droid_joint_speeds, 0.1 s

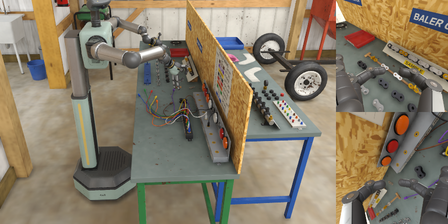R joints 95 51 -98 111 -45 -26 -74, 663 -149 221, 67 27 -69, -53 -47 -70, 25, tips 0 -22 129, 23 102 129, 0 21 131, -23 103 129. L joints 65 87 -76 125 -43 -63 -133, 562 516 227, 73 50 -47, 57 -82 1, 25, tips 0 23 129, 23 -102 129, 0 -20 131, -23 -103 129. Torso joints 820. Base. Camera 429 -2123 1057, 5 87 -49, 100 -5 0

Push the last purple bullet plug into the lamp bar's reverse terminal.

[0.02, -0.36, 0.07, -0.07, -0.11, 0.35, 0.84, 0.80, 0.000, 0.000, 0.000, 0.000, 0.000, 0.000, 0.000, 0.000, 0.000, 0.000, 0.000, 0.000, 0.01, 0.00, 0.01, 0.01, -0.04, 0.00, 0.03, 0.80, 0.000, 0.000, 0.000, 0.000, 0.000, 0.000, 0.000, 0.000, 0.000, 0.000, 0.000, 0.000, -0.004, 0.000, 0.000, 0.00]
